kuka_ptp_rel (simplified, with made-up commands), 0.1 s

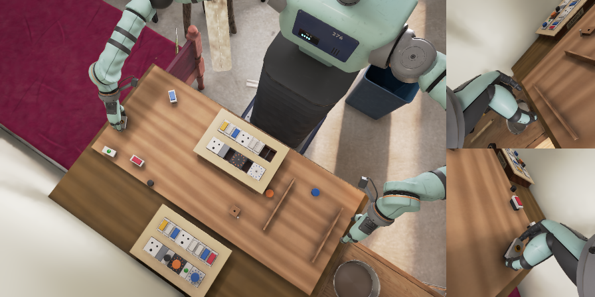R joints 60 70 -62 62 126 -52 -24, 599 -433 46, 0 0 -100, 87 49 0, 28, tips 13 10 105, 13 65 106, 5 37 62. L joints 69 92 -63 113 88 -64 65, 512 350 170, 0 0 -100, -100 1 0, 36, tips 13 -6 104, 13 -73 105, 5 -37 63. Torso joints 256. Base. Camera 708 57 1107, -20 -13 -97, -55 83 0

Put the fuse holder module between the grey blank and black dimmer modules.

R: PTP_REL {A1 0.50, A2 0.57, A3 0.00, A4 0.73, A5 -0.13, A6 -0.49, A7 0.93}
R: GRIP(11.4)
R: SET_thumb({thumb_x 0.5, thumb_y 3.6, thumb_z -0.6})
R: SET_index({index_x 0.9, index_y -3.7, index_z -0.5})
R: SET_middle({middle_x 0.0, middle_y 0.0, middle_z -1.0})
L: GRIP(36.3)
